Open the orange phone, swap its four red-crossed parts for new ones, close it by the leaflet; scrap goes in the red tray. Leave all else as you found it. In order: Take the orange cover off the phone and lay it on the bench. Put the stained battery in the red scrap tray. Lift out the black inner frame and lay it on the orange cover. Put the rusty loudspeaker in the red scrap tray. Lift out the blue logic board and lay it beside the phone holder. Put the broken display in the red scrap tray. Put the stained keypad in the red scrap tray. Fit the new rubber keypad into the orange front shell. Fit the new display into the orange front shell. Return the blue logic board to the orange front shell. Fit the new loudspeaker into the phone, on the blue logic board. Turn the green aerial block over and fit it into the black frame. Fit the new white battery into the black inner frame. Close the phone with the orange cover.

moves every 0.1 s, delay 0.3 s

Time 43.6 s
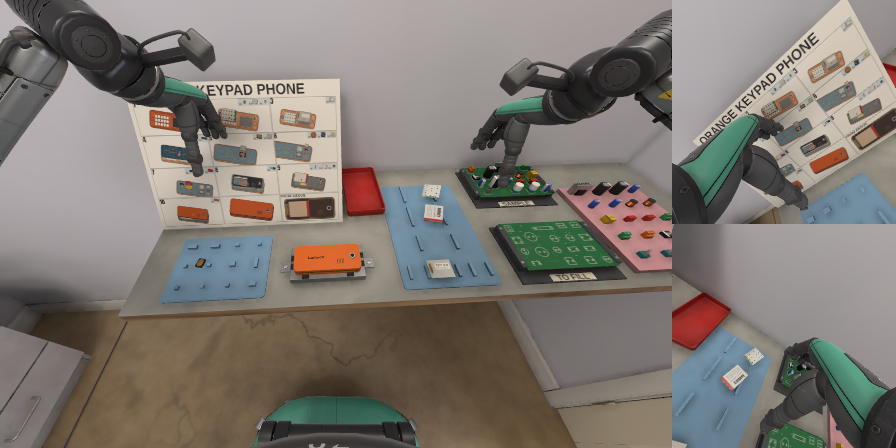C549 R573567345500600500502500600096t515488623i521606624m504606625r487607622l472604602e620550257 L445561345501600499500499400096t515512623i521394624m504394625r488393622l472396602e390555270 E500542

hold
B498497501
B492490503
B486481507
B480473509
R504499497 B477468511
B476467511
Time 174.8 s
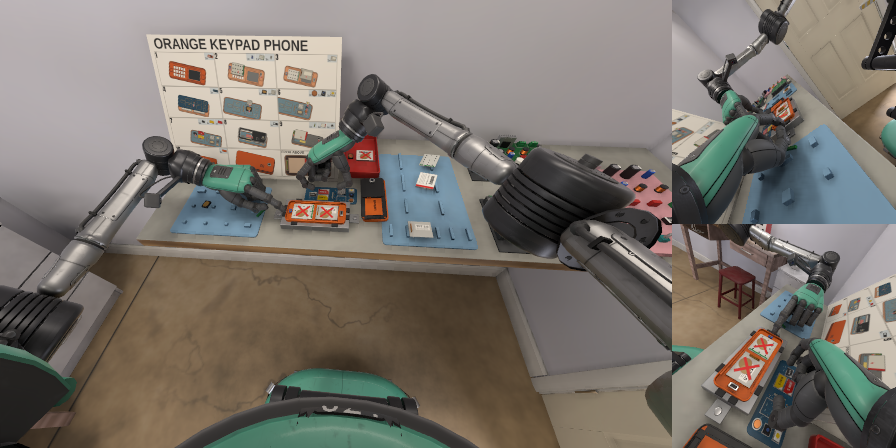C553 R494602349500596473400500499031t516515608i516579608m507543574r490540566l479539559e559550293 L457610341543590497410543508000t533422595i529391622m506460564r491462559l478462555e402578267 E505546

Rt501498504i499503506
Rt503491512i498512514
Rt501482515i499521515
Rt497477510i500521508
Rt498482504i501512502
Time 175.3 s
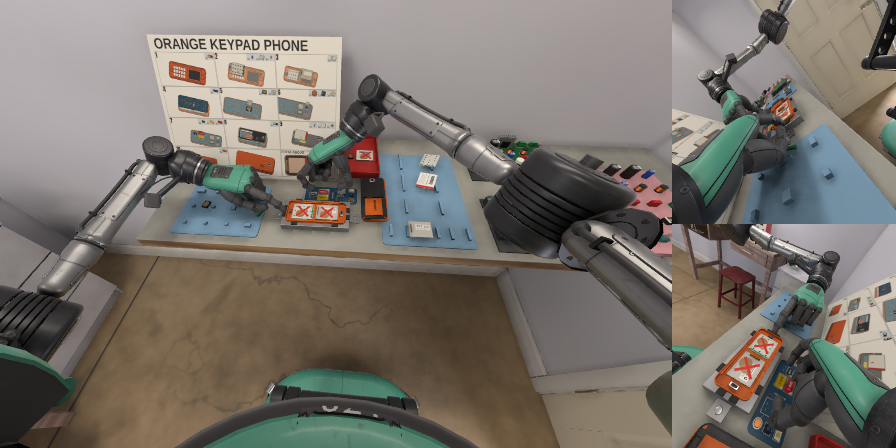C553 R494602349500596473400500499041t518509616i514588619m507543574r490540566l479539560e559550293 L457610341543590497410543508000t533422595i529391621m506460564r491462559l478462555e402578267 E505546

Rt500492500i501505499 Li498495498
Rt500497500i501501500
hold
hold
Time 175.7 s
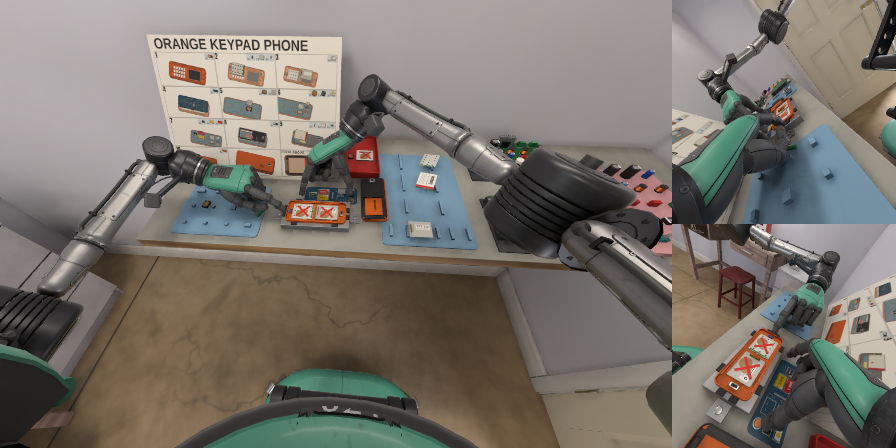C553 R494602349500596473400500499070t516489623i515605624m507543574r490540566l479539560e559550293 L457610341543590497410543508000t533422595i529391621m506460564r491462559l478462555e402578267 E505546

R501499501500501500500t500502500 Li499495499
R501497500500504500500t500511501i500495501
R502494499499508500500t500516501i500489501
R503491497499512500500t500515501i500489501 Li499494498
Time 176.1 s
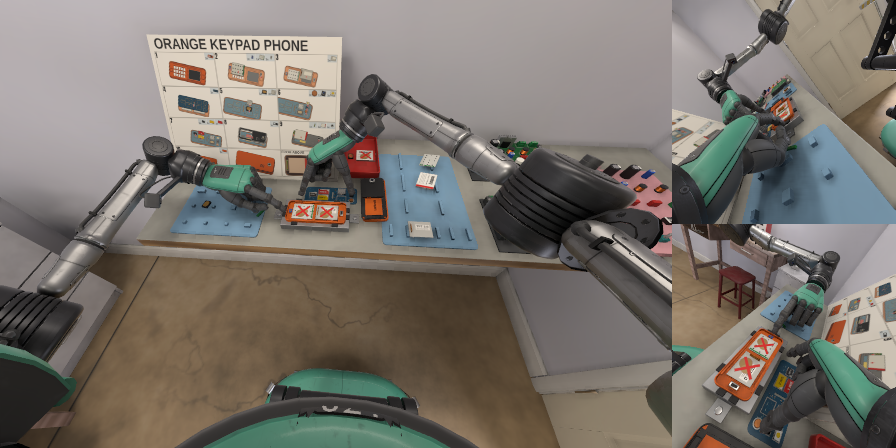C553 R494601349500596473400500501069t515490623i515605624m507543574r490540566l479539560e559550293 L457610340543590497410543508000t533422595i529390622m506460564r491462559l478462555e402578267 E505546

R502489496499515500500t500513500i500488500 Li499493497
R502489495498517500500t500514500i500487500
R503490494498517500500t500514500i500487500e528498494 Li499494497
R503493495498517501500t500513500i500487500 L505503500i499493497
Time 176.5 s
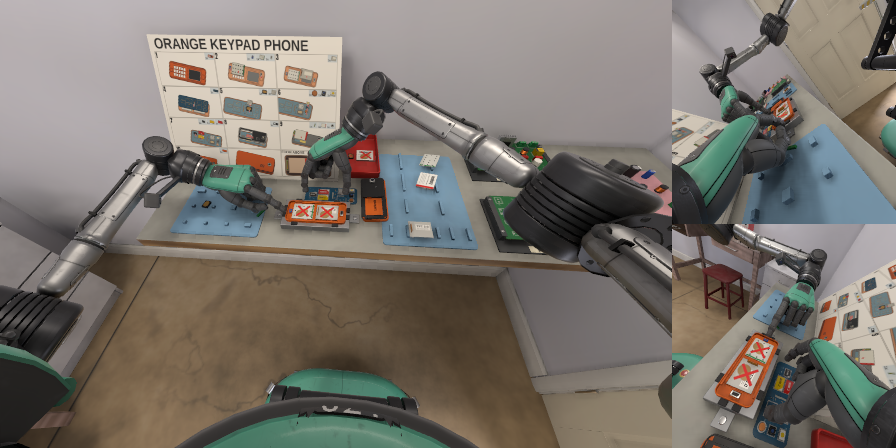C553 R494598348496596473401500517046t515506624i515592625m507543574r490540566l479539560e569552292 L457610340543590497410543508000t533422595i529390622m506460564r491462559l478462555e402578267 E505546

R502496496499518501500t500510500i500488500
R502499495499518501500i500489500 Li499494497
R502499495498518501500t500500499i500497500 Li499493497
R503499495498518501500t500499500i499500500 Li499494497
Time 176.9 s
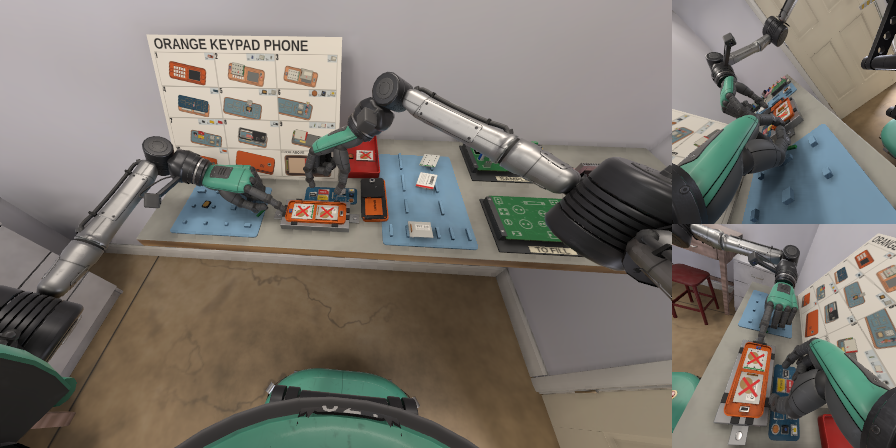C553 R494595345487595473411501545020t515523624i515574625m507543574r490540566l479539560e579551289 L457610340543590497410543508000t533422595i529390622m506460564r491462559l478462555e401578267 E505546

R502499495499517501500t500499500i500499500 L504503500
R502499495499517501500t500505499i500494499m500500499r500500499l500500499
R502499495498518500500t500501500i500498500m500501500r500499500l500501500e513494495
R502500494498518500500t500502500i500499500r500499500e512493495 Li499495498
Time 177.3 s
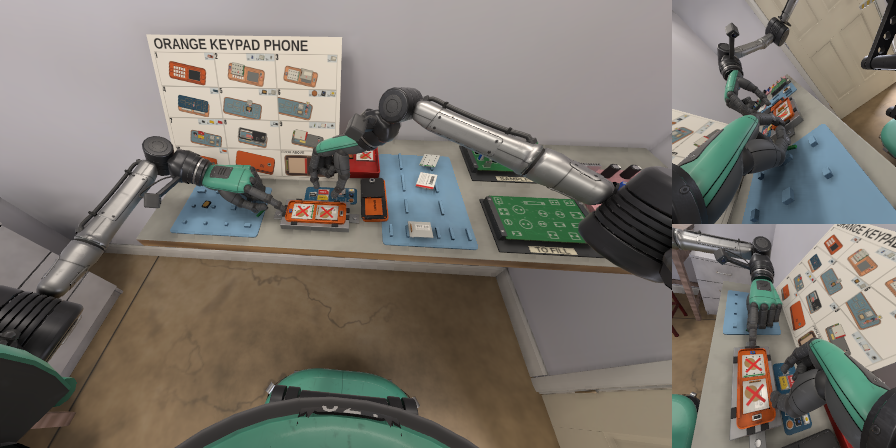C553 R494594343479595476425500567019t515523624i515571625m507543574r490540566l479539560e587551286 L457610340542591497410543508000t533422595i529390621m506460564r491462559l478462555e401578267 E505546

R502501494499518501500t500505499i500496499m500500499r500500499l500500499
R502501494499518501500t500499500i499500500m500500501r500501500l500499500
R502501494499518501500t500503500i500496500m499500500r500501499l500500499
R502501494499518501500t500498501i500502501m500500501r500500501l500500501
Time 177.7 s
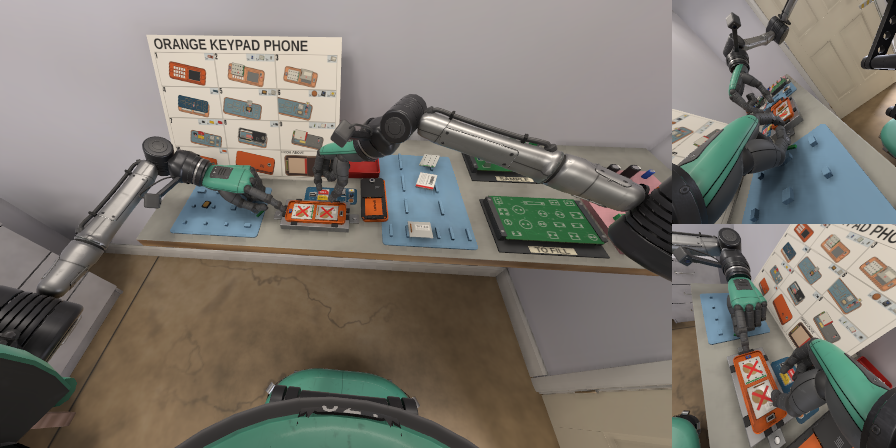C553 R495594341473594480443501582015t515526624i515568625m507544573r490540566l479539559e593550283 L457610341542591497410542508000t533422595i529390621m506460564r491462559l478462555e402578267 E505546

R501501494499518501500t500502500i500498500l501500500
R501500494499517501500t500498500i500502500m500500501l500500501
R502500494499517501500 Li499496499
R502501494499518501500i500501500
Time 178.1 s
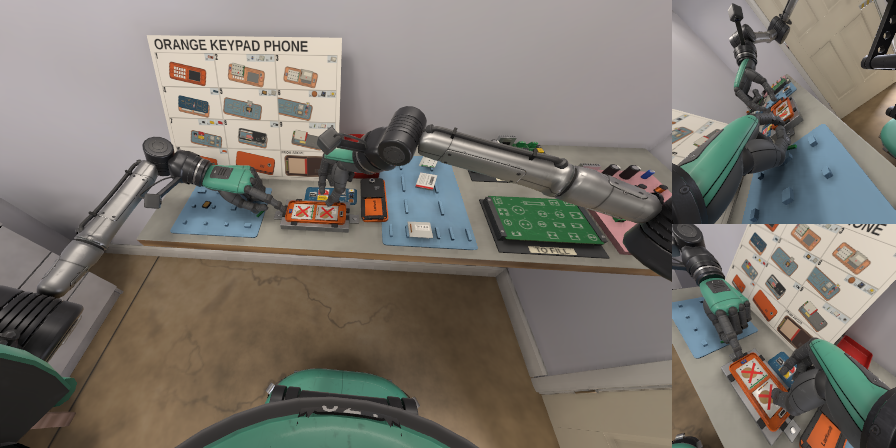C553 R494594339467593487467502594013t515527624i515567625m507543574r490540566l479539559e595551282 L457610341542591497410542508000t533422595i529390621m506460564r491462559l478462555e401578267 E505546

R501501494500518501500e497503501 L505503500
R501501495500516501500 L505503500i500496499
R501501496500514501500
R501503497499510501500
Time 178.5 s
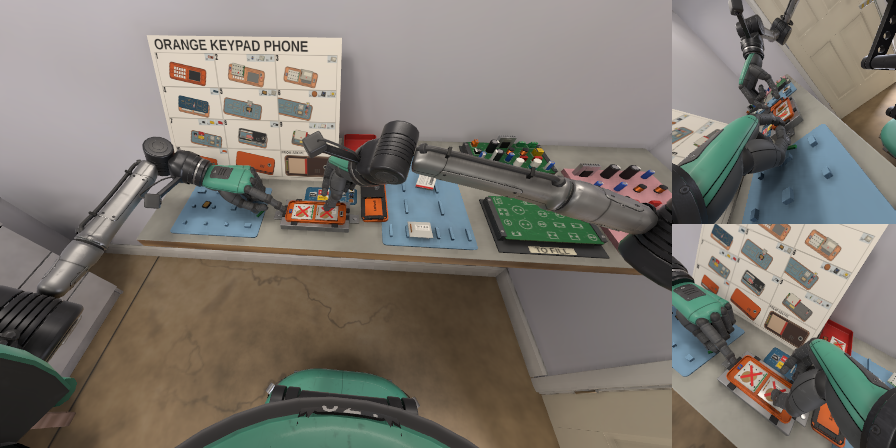C553 R495595336463593495493502600015t515526624i515568625m506544575r490540566l478539560e594553281 L457610341542591497410542508000t533422595i529390621m506460564r491462559l478462555e401578267 E505546

R501503498499506501500 Li500494498
R501502499500503500500 Li500494497
R501501499500502500500
hold
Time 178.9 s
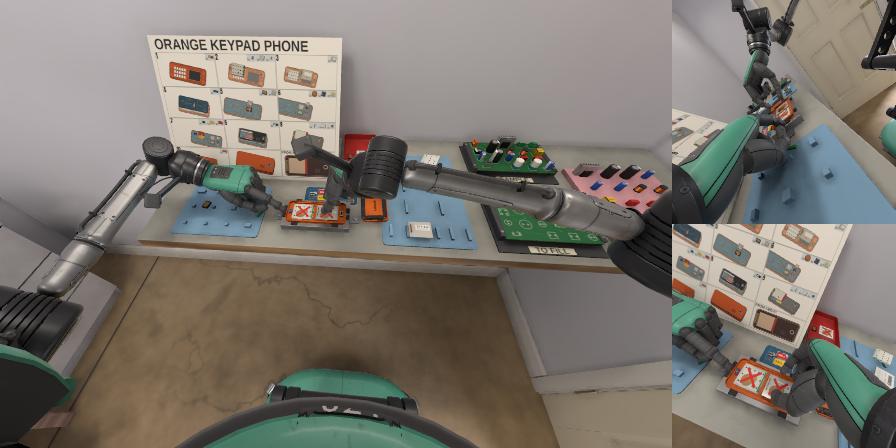C553 R495595335461592501509503600015t515526624i515568625m506544575r490540566l478539560e593555282 L457610341543590497410543508000t533422595i529390622m506460564r491462559l478462555e402578267 E505546

Li499495498
hold
hold
hold
hold
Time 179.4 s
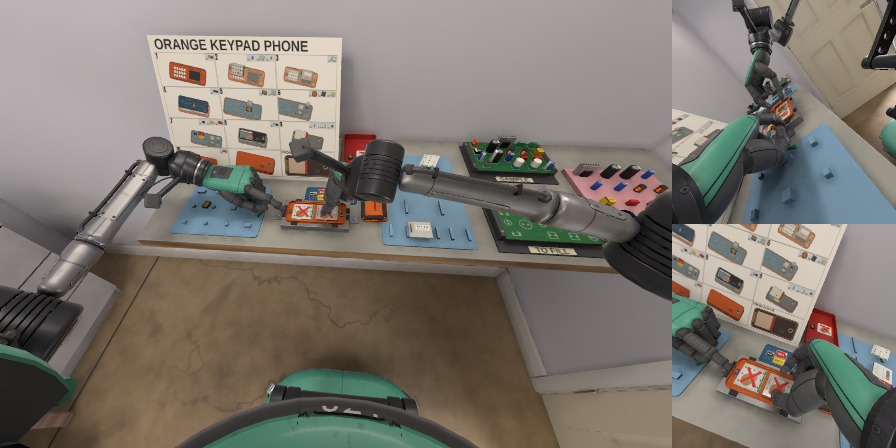C553 R495596335461592502510503599015t515526624i515568625m506544575r490540566l478539560e593555282 L457610341542590497410543508000t533422595i529390621m506460564r491462559l478462555e402578267 E505546

R502505501500499500500
R503509501
R503509500
R502506500
